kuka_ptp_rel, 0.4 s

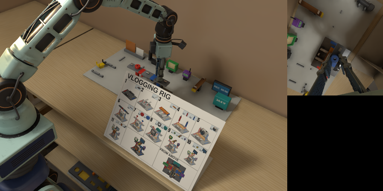R joints 15 47 -4 74 4 59 -154, 610 -177 165, 1 1 -100, -71 -71 -1, 27. Torso joints 420. Base. Camera -198 -658 912, 60 41 -69, 61 -79 5

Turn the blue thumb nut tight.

PTP_REL {A1 -0.17, A2 -0.01, A3 -0.27, A4 0.02, A5 0.26, A6 -0.03, A7 1.09}
GRIP(0.0)
